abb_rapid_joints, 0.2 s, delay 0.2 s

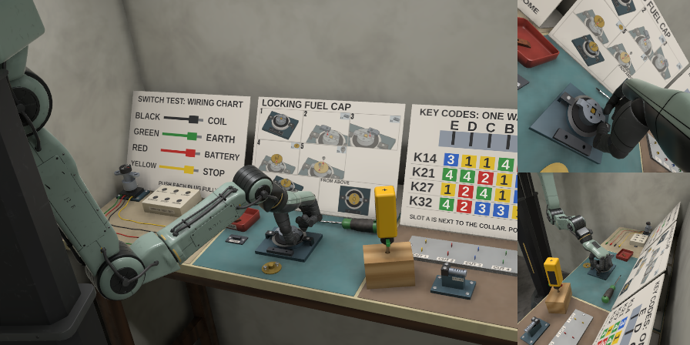R joints 49 6 99 11 -65 -30, 477 -387 30, 0 -17 -98, 92 -39 7, 11, tips 22 35 129, 24 77 130, 8 52 89, -13 48 79. Torso joints 705. Camera -899 -640 949, 86 21 -46, 15 -98 -16
MoveAbsJ [49.1,6.1,99.1,11.2,-64.7,-30.0], vmax, fine, tool0;
g_MoveTo 10.6;
Set_thumb [22.2,35.1,128.8];
Set_index [23.7,77.4,130.4];
Set_middle [8.1,52.3,89.4];
Set_ring [-13.4,48.3,79.3];
Set_torso [704.9];

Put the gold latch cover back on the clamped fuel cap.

MoveAbsJ [48.9,6.7,101.9,10.8,-67.9,-29.2], vmax, fine, tool0;
g_MoveTo 11.8;
Set_thumb [22.3,34.1,128.8];
Set_index [23.7,77.9,130.4];
Set_middle [8.1,52.3,89.6];
Set_ring [-13.4,48.3,79.4];
